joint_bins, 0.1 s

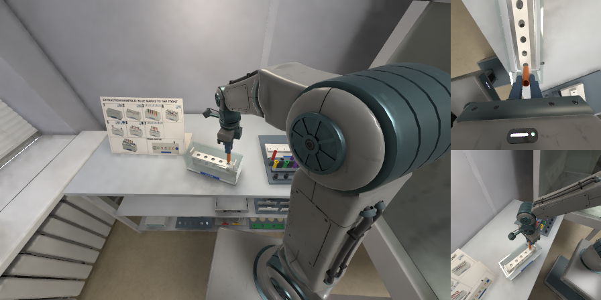R joints -50 9 -19 110 3 62 130, 414 222 194, 0 -1 -100, 98 -19 0, 15. Torso joints 480. Base. Camera 1 164 641, 67 12 -74, 17 -98 0

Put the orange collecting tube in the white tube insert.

129 130 128 130 130 124 126 0 128 128 128 128
